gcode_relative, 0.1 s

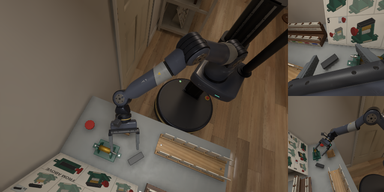R 737 -177 136, 67 55 -49, 64 -77 2, 102. Camera 782 -117 859, -38 -17 -91, -57 82 9

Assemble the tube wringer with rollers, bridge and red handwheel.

G91 G1 X-0.9 Y12.2 Z-7.3 A-0.5 B0.0 C3.8 S102.0
